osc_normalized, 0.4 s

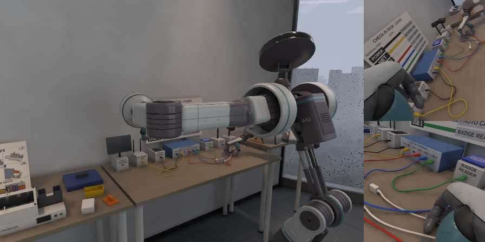R 682 -281 801, -20 35 -91, 84 54 2, 3, tips 24 42 133, 27 75 135, 8 54 93. L 595 493 1086, 14 -10 -98, -60 78 -17, 9, tips 24 -38 133, 26 -80 135, 9 -54 93. Base. Camera -558 1058 1425, 81 -56 -18, -57 -82 0

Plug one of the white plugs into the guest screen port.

[-0.024, -0.017, 0.002, 0.000, 0.000, 0.000, 0.95, 0.000, 0.000, 0.000, 0.000, 0.000, 0.000, 0.000, 0.000, 0.000, 0.000, 0.000, 0.000, 0.000, 0.000, 0.000, 0.85, 0.000, 0.000, 0.000, 0.000, 0.000, 0.000, 0.000, 0.000, 0.000, 0.000, 0.000, 0.000]
